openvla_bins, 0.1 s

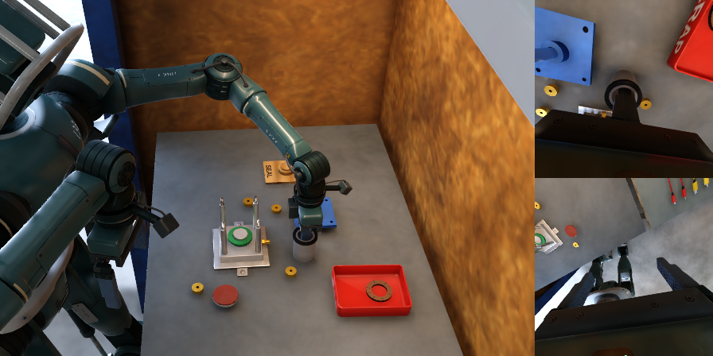R -216 142 957, -2 75 66, -17 65 -74, 110. L 88 137 1436, -2 75 66, 9 66 -75, 0. Base. Camera 1105, 2 -75 -66

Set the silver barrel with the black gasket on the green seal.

128 128 128 128 128 128 255 128 128 128 128 128 128 35 128 128 128
